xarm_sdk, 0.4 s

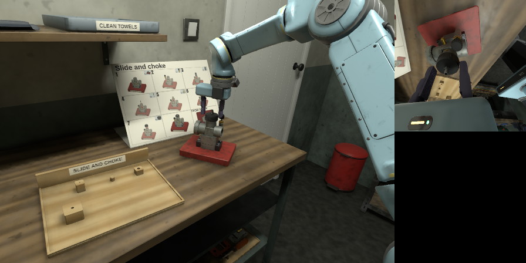R 637 -176 153, 0 -1 -100, -88 -48 0, 48. Base. Camera 126 350 420, 69 -59 -42, -63 -77 6
arm.set_servo_cartesian([637.0, -176.4, 153.2, 180.0, -0.6, -61.4])
arm.set_gripper_position(564)
base.move(0.0, 0.0, 0.0)

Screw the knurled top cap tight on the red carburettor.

arm.set_servo_cartesian([644.1, -181.2, 150.9, 179.8, -0.5, -42.7])
arm.set_gripper_position(92)
base.move(0.0, 0.1, 0.0)
